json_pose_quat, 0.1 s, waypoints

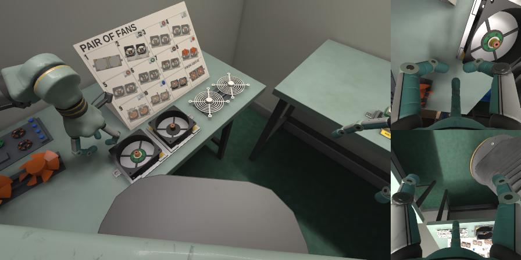R 297 -355 195, 0 0 -100, -24 97 0, 142, tips 0 -82 147, 71 41 147, -71 41 147. L 354 310 71, -2 1 -100, 10 -99 -1, 30, tips 0 23 133, 20 -12 132, -20 -11 133. Base. Camera 96 6 543, 57 5 -82, 8 -100 0
{"right": {"position": [0.297, -0.355, 0.195], "rotation": [0.001, -0.119, 0.993, 0.000], "gripper": 0.142, "thumb": [0.000, -0.082, 0.147], "index": [0.071, 0.041, 0.147], "middle": [-0.071, 0.041, 0.147]}, "left": {"position": [0.354, 0.310, 0.071], "rotation": [0.005, -0.999, -0.051, 0.010], "gripper": 0.030, "thumb": [0.000, 0.023, 0.133], "index": [0.020, -0.012, 0.132], "middle": [-0.020, -0.011, 0.133]}, "base": [0.000, 0.000, 0.000]}

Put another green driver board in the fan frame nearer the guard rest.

{"right": {"rotation": [0.002, -0.119, 0.993, -0.002]}, "left": {"position": [0.353, 0.388, 0.072], "rotation": [0.008, -0.999, -0.047, 0.015], "index": [0.020, -0.011, 0.132], "middle": [-0.020, -0.012, 0.133]}}
